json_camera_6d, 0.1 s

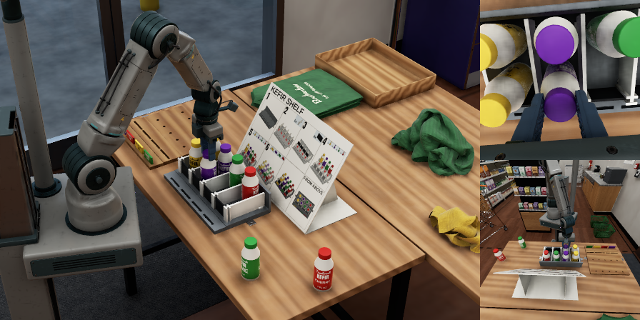R -97 -21 2311, 1 82 58, 52 49 -70, 33. Base. Camera 1438, 0 -82 -58
{"arm": {"position": [-0.097, -0.021, 2.311], "rotation": [0.851, -0.309, 0.424, 0.524, 0.489, -0.697], "gripper": 0.033}, "base": [0.000, 0.000, 0.000]}

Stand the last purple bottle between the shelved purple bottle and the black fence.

{"arm": {"position": [-0.097, -0.020, 2.312], "rotation": [0.852, -0.308, 0.423, 0.523, 0.488, -0.698], "gripper": 0.050}, "base": [0.000, 0.000, 0.000]}
